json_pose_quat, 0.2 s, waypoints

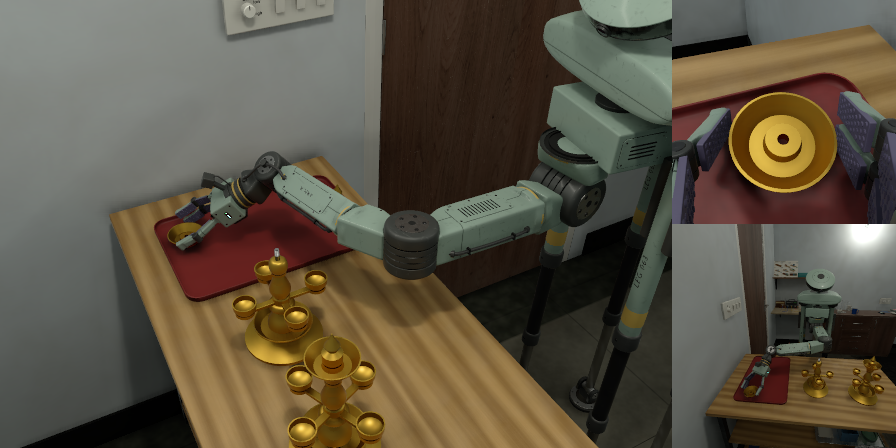R 936 -313 33, 80 -22 -55, -22 -97 7, 79. Base. Camera 977 888 915, -24 -76 -60, -95 32 -2
{"arm": {"position": [0.936, -0.313, 0.033], "rotation": [0.084, 0.877, -0.080, 0.466], "gripper": 0.079}, "base": [0.000, 0.000, 0.000]}

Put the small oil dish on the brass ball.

{"arm": {"position": [0.934, -0.309, 0.058], "gripper": 0.066}}
